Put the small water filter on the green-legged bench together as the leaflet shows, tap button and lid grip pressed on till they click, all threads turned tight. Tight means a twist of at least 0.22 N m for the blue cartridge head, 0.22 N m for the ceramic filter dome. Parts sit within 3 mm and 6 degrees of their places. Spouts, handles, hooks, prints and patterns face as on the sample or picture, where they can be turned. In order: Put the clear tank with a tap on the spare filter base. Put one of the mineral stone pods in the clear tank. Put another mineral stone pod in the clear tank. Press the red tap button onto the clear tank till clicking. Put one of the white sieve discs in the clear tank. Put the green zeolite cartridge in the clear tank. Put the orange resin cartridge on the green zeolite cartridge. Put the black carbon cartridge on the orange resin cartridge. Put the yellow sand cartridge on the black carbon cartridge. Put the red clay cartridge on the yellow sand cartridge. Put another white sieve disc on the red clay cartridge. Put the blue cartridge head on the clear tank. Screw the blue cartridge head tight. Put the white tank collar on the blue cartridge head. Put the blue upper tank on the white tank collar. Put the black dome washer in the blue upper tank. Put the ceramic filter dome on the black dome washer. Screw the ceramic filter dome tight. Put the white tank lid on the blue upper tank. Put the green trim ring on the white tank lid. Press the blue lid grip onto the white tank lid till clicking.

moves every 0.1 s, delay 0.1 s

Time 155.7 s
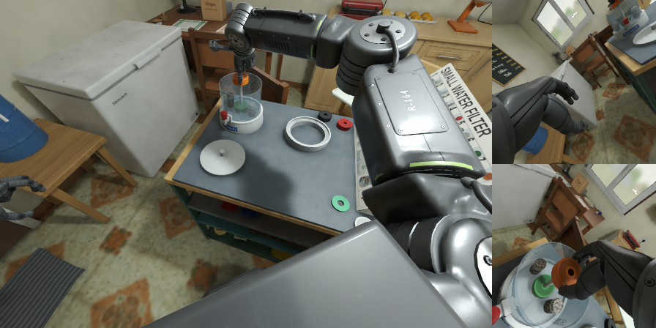C553 R501581404499600502507498600045t514510604i520568605m505567605r491536547l482535543e557533329 L386591293501595531496531405040t513487604i520434605m505435605r492466556l482468550e384552183 E478554

R501507499t501528494
R501516499e498505501
R501523499
R501525499
R502525499
R502525499
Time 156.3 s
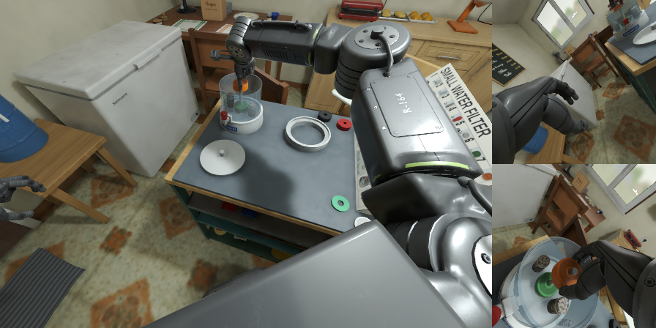C553 R501588404499600502507498600045t513510604i520568605m505567605r491536547l482535543e557536330 L386591293501595531496531405040t513487604i520434605m505435605r492466556l482468550e384552183 E478554

R502523499
R501520499
R501513499
hold
hold
